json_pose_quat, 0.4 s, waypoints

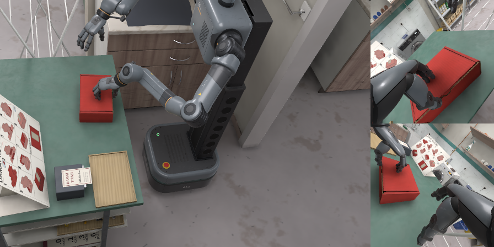R 572 -186 171, 9 6 -99, 80 58 11, 96, tips 17 -13 122, 29 104 124, 6 107 125, -18 107 121. L 542 74 95, -1 -1 -100, -96 29 1, 53, tips 17 -13 124, 27 -82 125, 6 -81 124, -15 -77 121. Base. Camera 782 1264 1580, -31 -52 -79, -95 25 20
{"right": {"position": [0.572, -0.186, 0.171], "rotation": [0.027, 0.453, 0.890, 0.050], "gripper": 0.096, "thumb": [0.017, -0.013, 0.122], "index": [0.029, 0.104, 0.124], "middle": [0.006, 0.107, 0.125], "ring": [-0.018, 0.107, 0.121]}, "left": {"position": [0.542, 0.074, 0.095], "rotation": [0.008, 0.597, -0.802, -0.001], "gripper": 0.053, "thumb": [0.017, -0.013, 0.124], "index": [0.027, -0.082, 0.125], "middle": [0.006, -0.081, 0.124], "ring": [-0.015, -0.077, 0.121]}, "base": [0.000, 0.000, 0.000]}

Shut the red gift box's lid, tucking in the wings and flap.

{"right": {"position": [0.566, -0.191, 0.173], "rotation": [0.024, 0.455, 0.889, 0.049], "index": [0.029, 0.106, 0.124]}, "left": {"position": [0.541, 0.074, 0.088], "rotation": [0.029, 0.597, -0.801, -0.035], "gripper": 0.054, "thumb": [0.017, -0.012, 0.124], "middle": [0.006, -0.082, 0.124], "ring": [-0.015, -0.082, 0.121]}, "base": [0.000, 0.000, 0.001]}
